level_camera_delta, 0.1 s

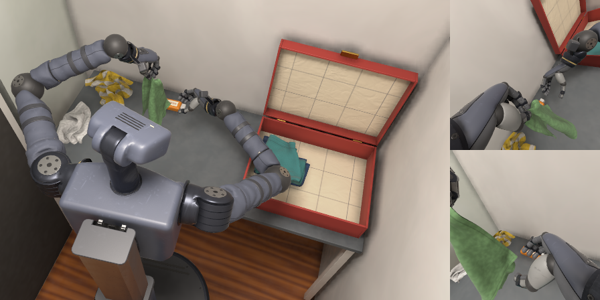R -82 1286 1048, -80 60 -1, -2 -2 100, 46, tips 15 16 124, 21 78 125, 4 78 126, -12 78 122, -28 80 109. L -187 1121 1037, 0 100 0, -70 0 -72, 0, tips 16 -43 122, 19 -59 125, 4 -57 124, -13 -52 121, -28 -53 109. Base. Camera 1484, 6 83 55, 100 -7 0

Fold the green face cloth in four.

R491499511498499500501t500500500i500499500m500500500r500500500l500500500 L499500501500506500499t503477488i500518493m500508496r500500500l500500500 B500500500
